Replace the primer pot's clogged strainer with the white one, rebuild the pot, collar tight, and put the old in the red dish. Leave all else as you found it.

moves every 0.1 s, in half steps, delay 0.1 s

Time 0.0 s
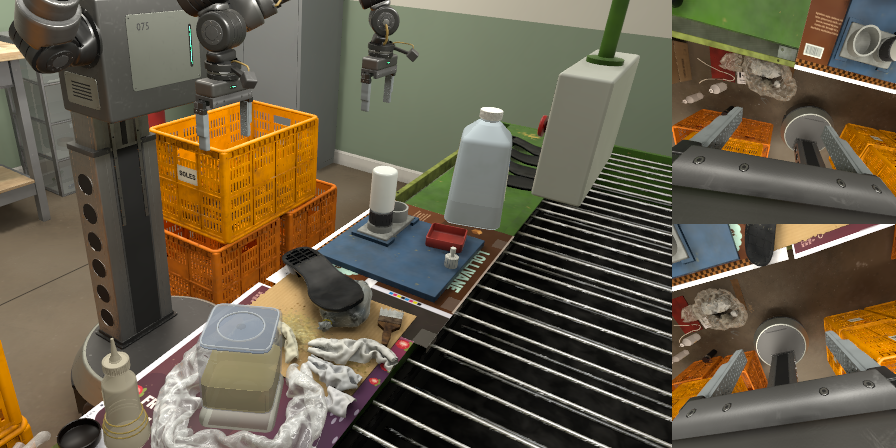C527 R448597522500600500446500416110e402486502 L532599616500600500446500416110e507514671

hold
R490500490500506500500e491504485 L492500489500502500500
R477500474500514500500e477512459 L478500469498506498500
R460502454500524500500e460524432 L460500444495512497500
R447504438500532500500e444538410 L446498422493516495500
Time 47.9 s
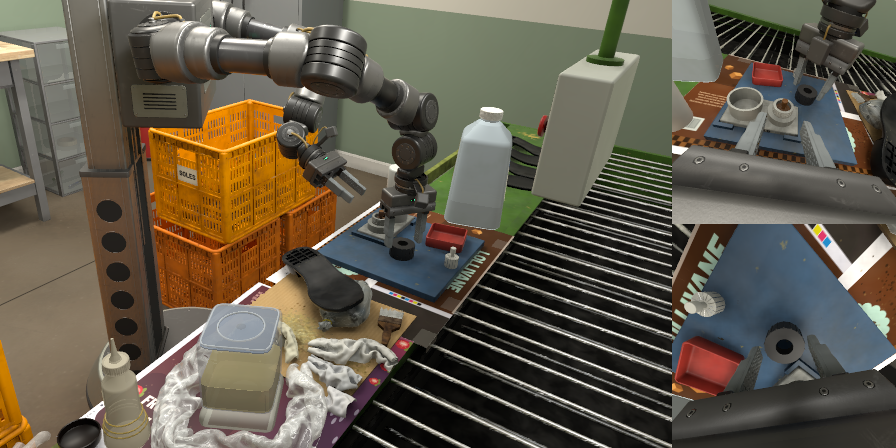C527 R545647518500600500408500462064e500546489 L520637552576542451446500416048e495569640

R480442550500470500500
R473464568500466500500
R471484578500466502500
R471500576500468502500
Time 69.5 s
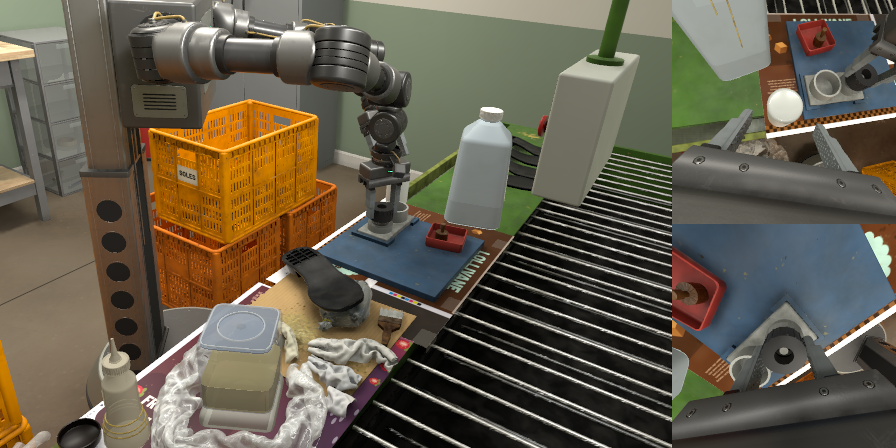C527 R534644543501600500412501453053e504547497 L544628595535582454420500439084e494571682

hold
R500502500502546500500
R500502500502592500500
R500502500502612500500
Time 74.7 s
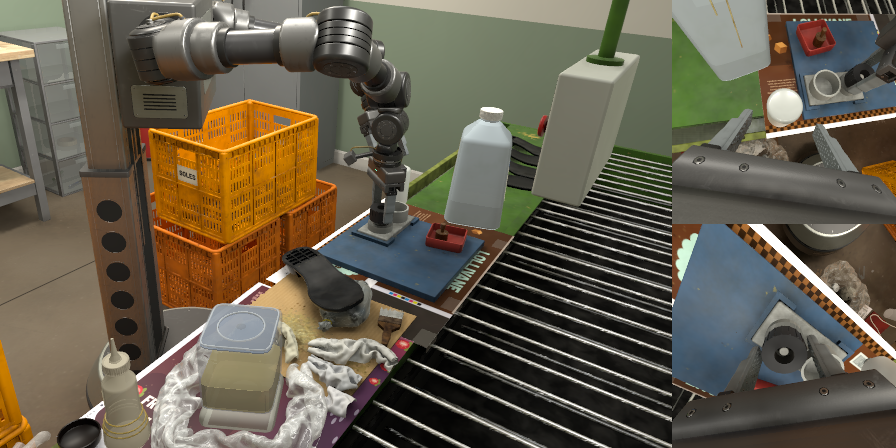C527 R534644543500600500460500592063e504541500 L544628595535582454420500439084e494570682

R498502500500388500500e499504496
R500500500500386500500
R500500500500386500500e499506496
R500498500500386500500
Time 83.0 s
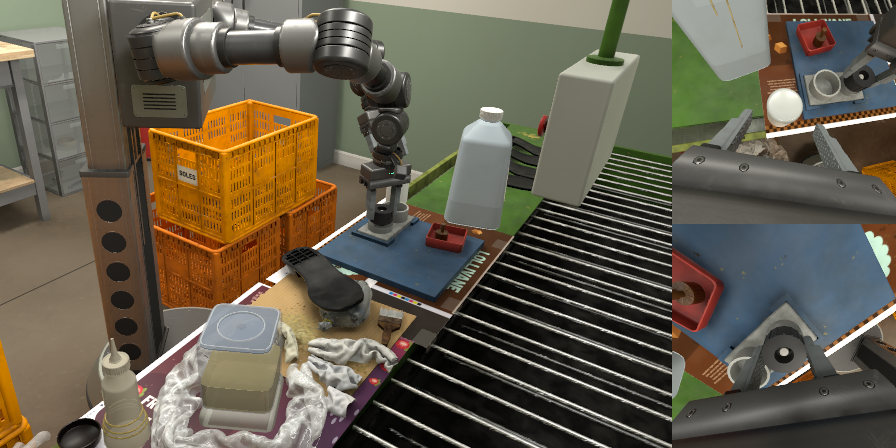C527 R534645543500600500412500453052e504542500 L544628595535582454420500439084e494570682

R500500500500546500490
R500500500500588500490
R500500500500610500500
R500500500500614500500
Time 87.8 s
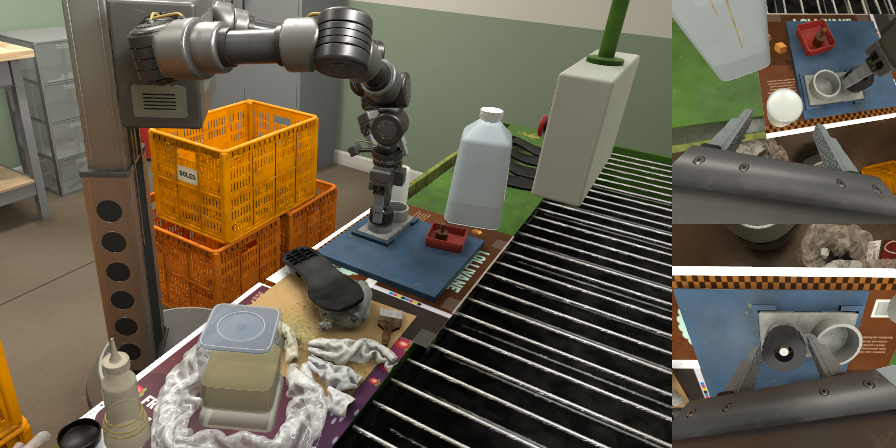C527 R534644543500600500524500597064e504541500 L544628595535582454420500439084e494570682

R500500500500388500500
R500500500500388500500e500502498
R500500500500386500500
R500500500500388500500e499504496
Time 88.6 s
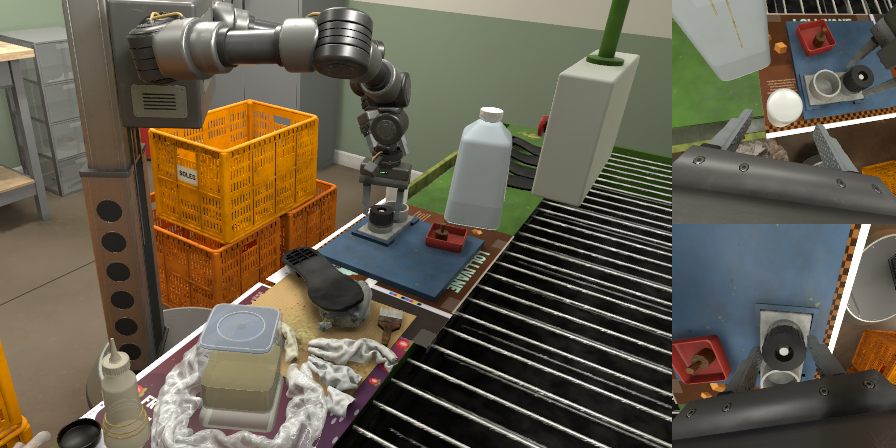C527 R534645543500600500401500517064e504541500 L544628595535582454420500439084e494570682

hold
hold
hold
R500500500500500500460
R500500500500500500460
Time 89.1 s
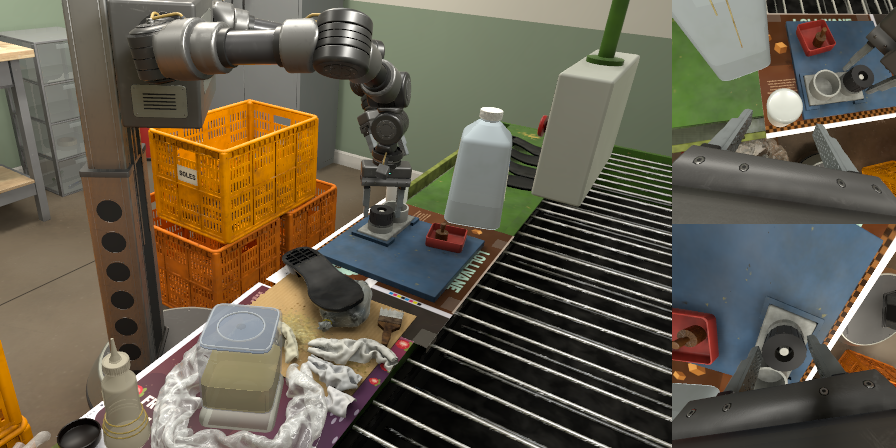C527 R534645543500600500400500497064e504542500 L544628595535582454420500439084e494570682

R500500500500500500460
R500498500500500500460
R500498500500500500490
R500498500500500500490
R500498500500524500490
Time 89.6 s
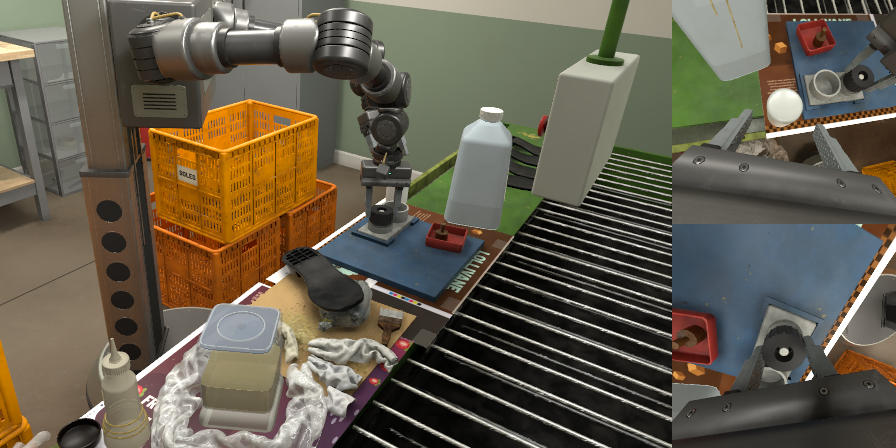C527 R534645543500600500400500496053e504542500 L544628595535582454420500439084e494570682

R500500500500564500500
R500500500500592500500
R500500500500600500500
R500500500500602500500
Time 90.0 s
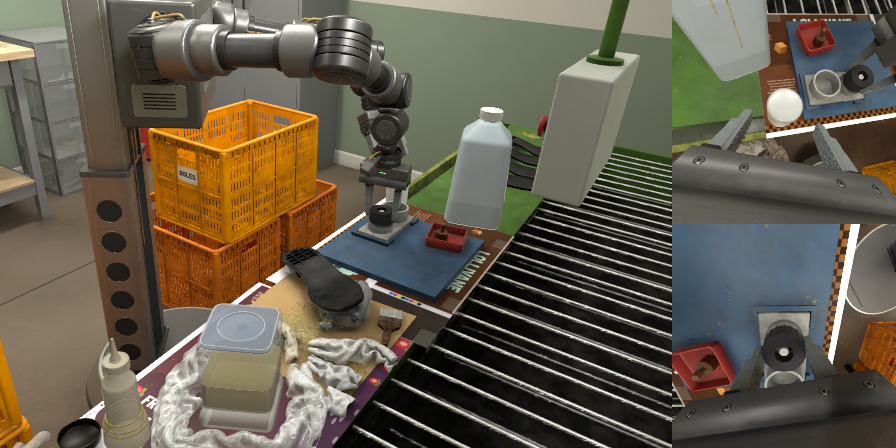C527 R534645543500600500410500543053e504544499 L544628595535582454420500439084e494570682

R500500500500602500500
R500500500500604500500e499514494
R500500500500602500500
R500500500500602500500
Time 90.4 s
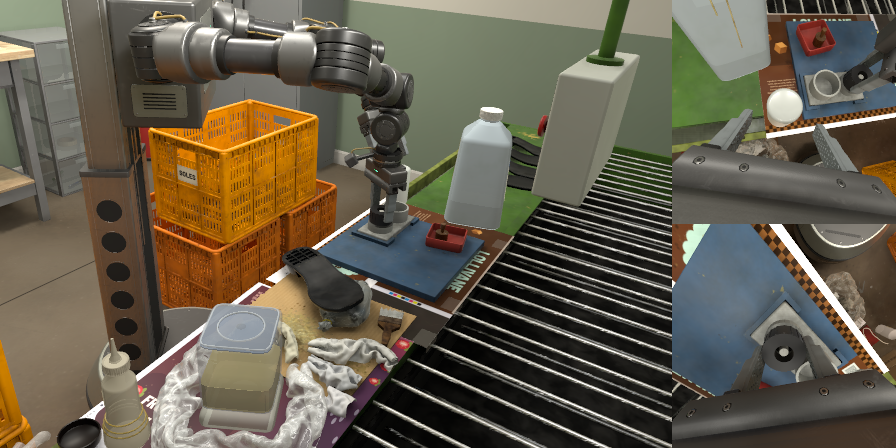C527 R534645543500600500464500593053e504548497 L544628595535582454420500439084e494570682

R500500500500604500500
R500500500500604500500e499512494
R500500500500602500500e500498500
R500500500500602500500e500496500
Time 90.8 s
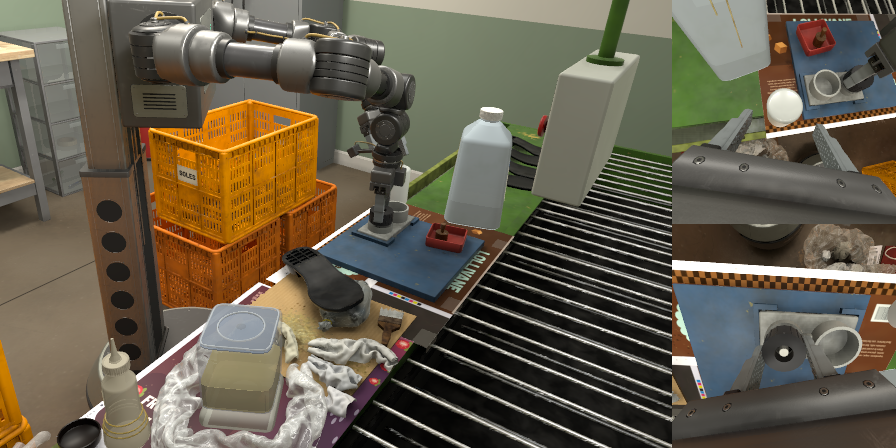C527 R534645543500600500538500593053e504552496 L544628595535582454420500439084e494570682

R500500500500602500500
R500500500500602500500e500496502 L503506495
R500500500500604500500 L508518490
R500500500500604500500e499506496 L515532483
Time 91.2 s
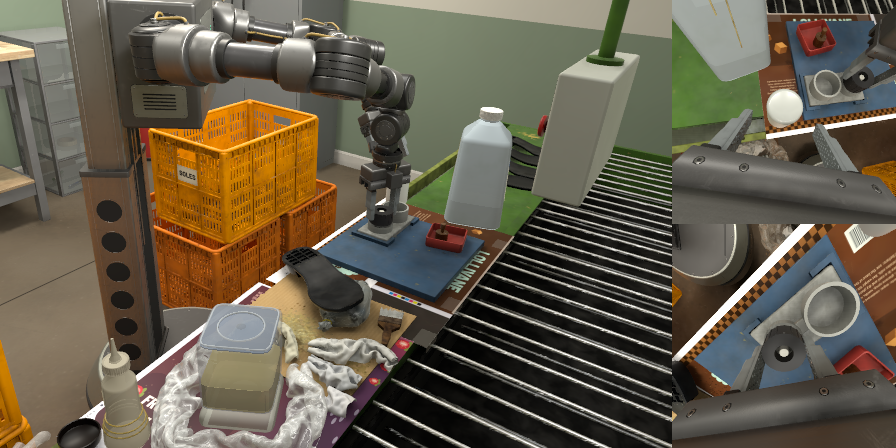C527 R534645543500600500591500542053e504552496 L544629594535582454420500439084e494570682

R500500500500602500500e500496500 L520544476
R500500500500604500500 L521550470
R500500500500604500500e500496502 L519550470
R500500498500594500500e500490500 L516546475
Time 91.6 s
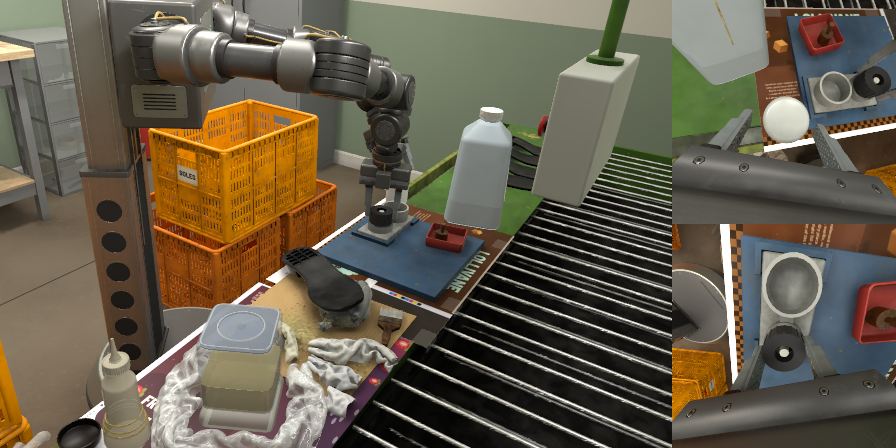C527 R534645543500600500595500468053e504552496 L549638589535582454420500439084e494575675

R500500498500578500500 L513532482
R500500500500562500500 L508518488
R500500500500546500500 L503506495
R500500498500532500500 L500500500
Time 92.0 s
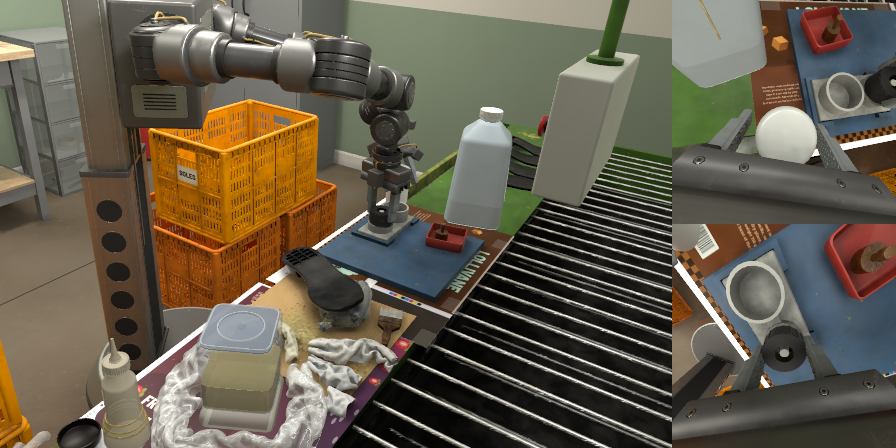C527 R534645543500600501567500425053e504552496 L551644586535582454420500439084e494579669

hold
hold
hold
hold
R497500496498504500517 L500500500500502500469
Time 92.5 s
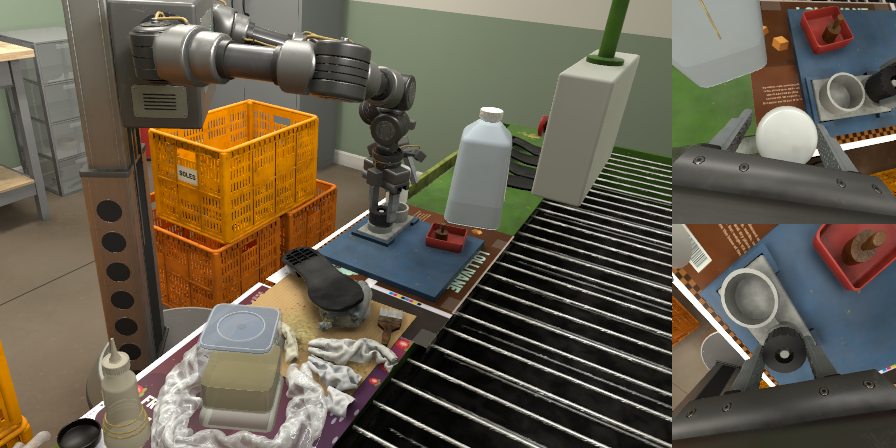C527 R534645543500600501560500420053e504552495 L551644586535582454421500439084e494579669

hold
L500498500500500500500
hold
hold
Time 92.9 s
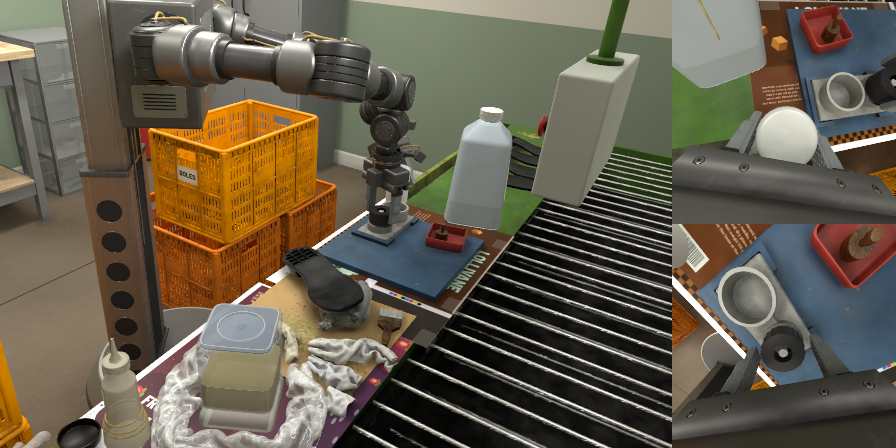C527 R534645542500600500559500419070e504553495 L551644586535582454420500440057e494579669

hold
R500488502e501482504 L498488502
R500464502e498458500 L498466500500500500495
R485446494505500493500e483450471 L498436498
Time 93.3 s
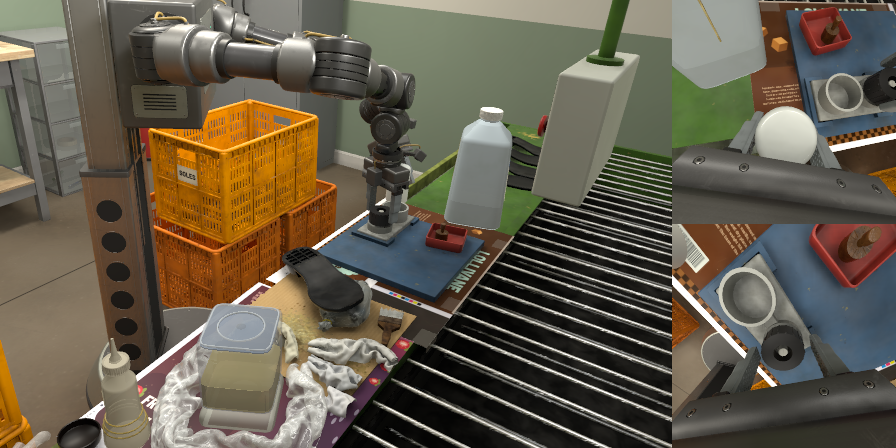C527 R534644543500600500559500419070e504551496 L551643586535582454420500440057e494579669

R458442481511500484500 L497412496498500498500
R432454461516500475500 L490404475495500497500
R417474451520500472500 L476416445493500495500
R410488451522500472500 L468438418491500493500
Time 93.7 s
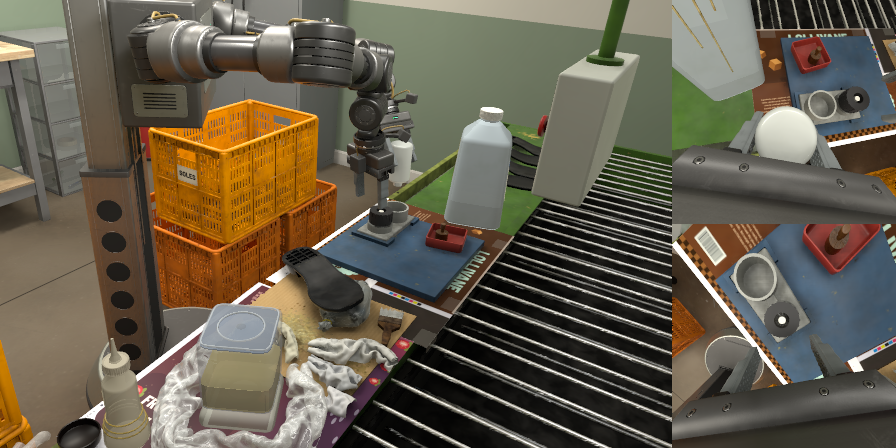C527 R524633537514599509559499419070e496544482 L550625583536580452420500440057e496570671

R413496454520500474500 L463466405491500493500e503492447
R424498462517500479500 L458488398491500493500
R445498473511500484500 L456494396488500492500
R467500483507500491500 L456500400488500492500
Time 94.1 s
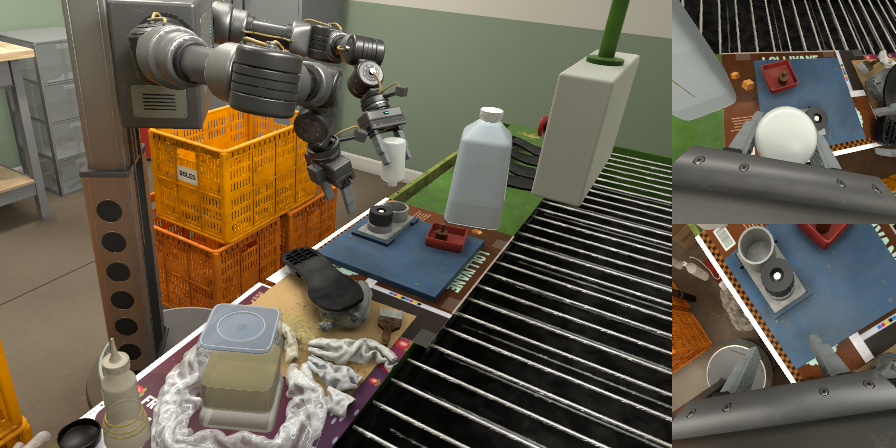C527 R508632527531593522558500419070e476549457 L542618562540575447420500440057e497568660

R487500494 L461504405491500493500
L471512424491500495500
L479520449493500495500e491520469
R500500500 L488520476
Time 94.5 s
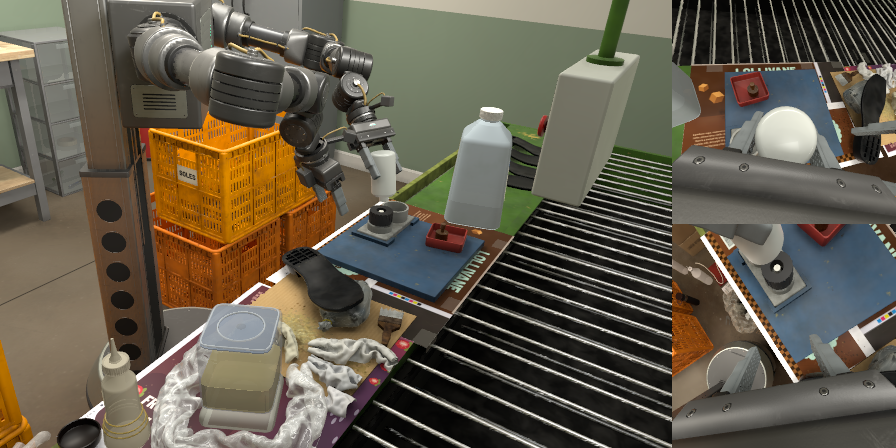C527 R505632526533591524558500419070e469551452 L535620543544569443420500439057e495573646

hold
hold
hold
hold
L500500500
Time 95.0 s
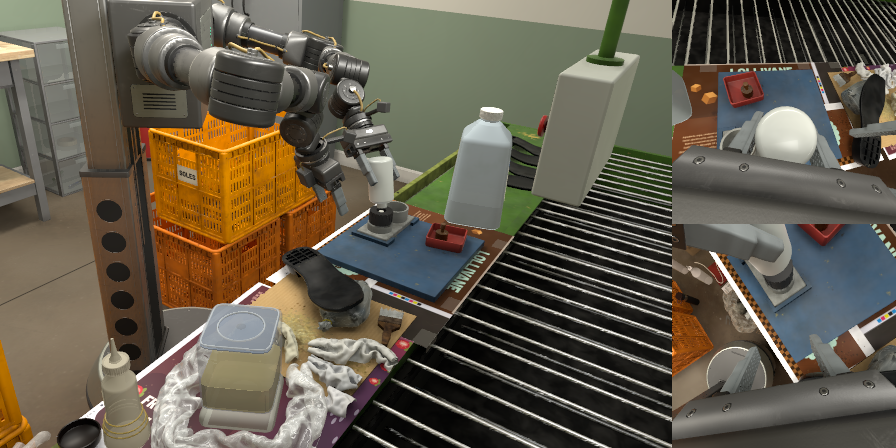C527 R505632526533591524558500419070e469551452 L534622542544568442420500439057e494575644

hold
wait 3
L500506500
L500512502
L498512502500500498500
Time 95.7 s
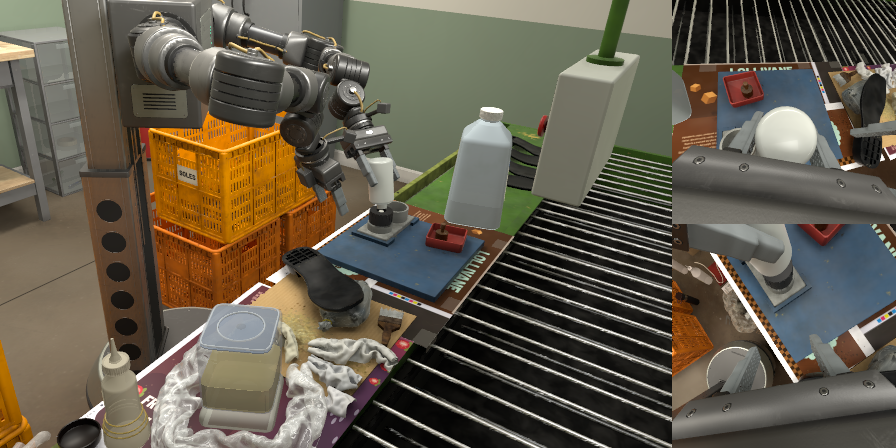C527 R505632526533591524558500419070e469551452 L535623541544568442420500440057e494575644

L499508504
L498506502505500503500
L502506498510500508500
L507508491516500511500
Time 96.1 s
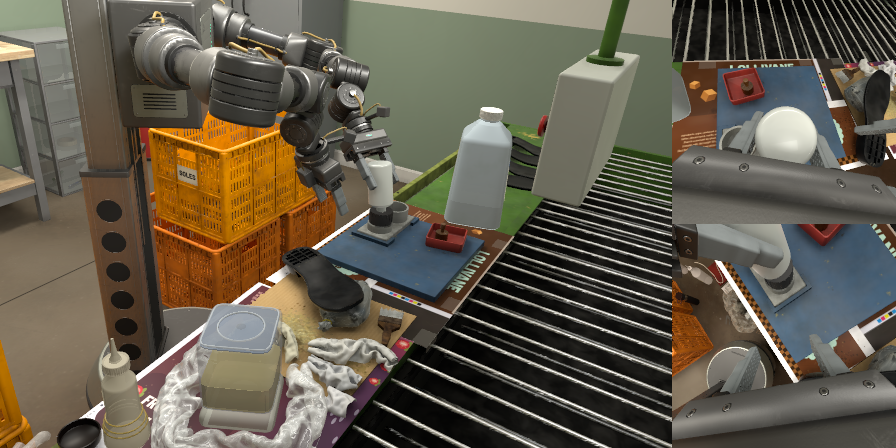C527 R505632526533591524558500419070e469551452 L535625542543570443420501440057e494576644

L508514486520500513500
L506514487518500513500
L505512491514500510500
L504506497507500505500
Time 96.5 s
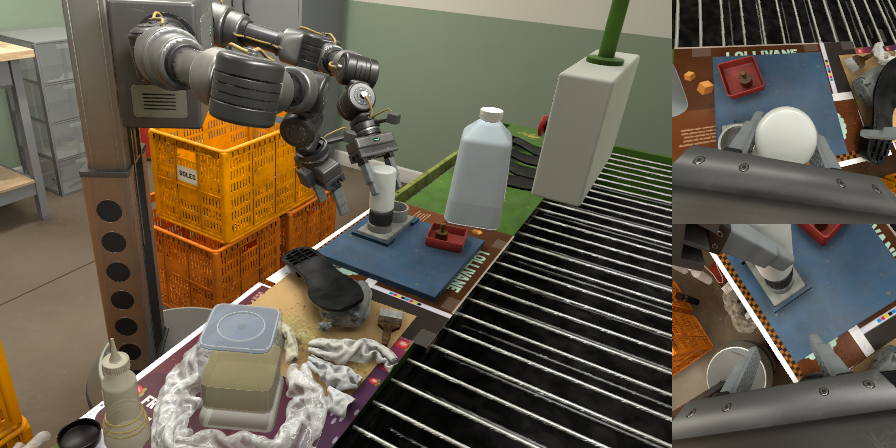C527 R505632526533591524558500419070e469551452 L536628540536580453420501440057e492571632

L500502500
hold
hold
L500500500500500500533
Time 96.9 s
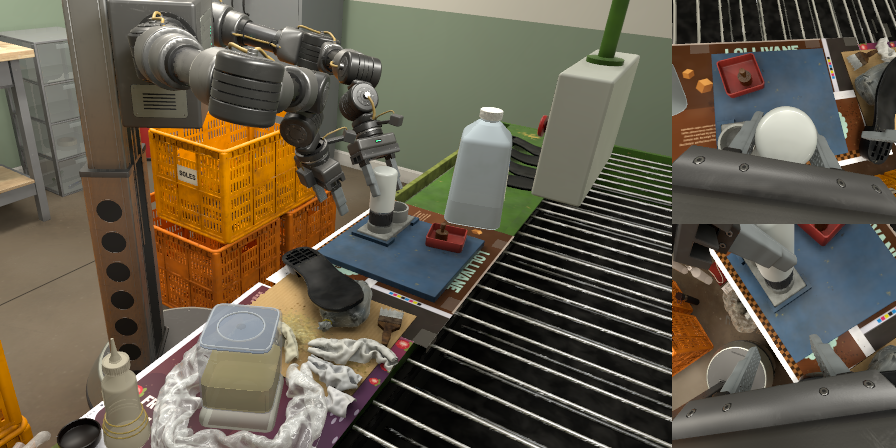C527 R505632526533591524558500419070e469551452 L536628539535582454420501440057e491569629

hold
hold
hold
hold
